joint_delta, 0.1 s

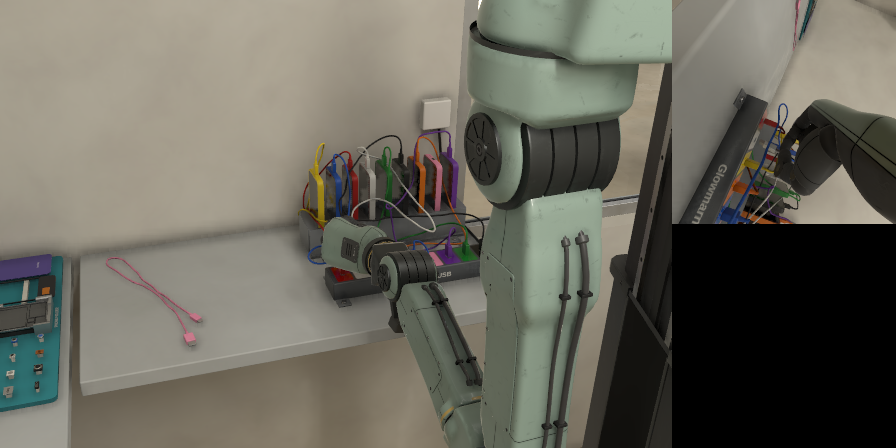R joints 74 -11 122 7 -33 -84, 216 -524 939, -29 -91 -29, 95 -32 6, 0, tips 23 48 128, 25 61 131, 8 54 75, -14 52 67. Torso joints 621. Camera 285 672 1612, -2 -88 -47, -100 2 -1

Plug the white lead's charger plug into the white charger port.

R542500497665481339500t505528479i507473475m500500501r500500500
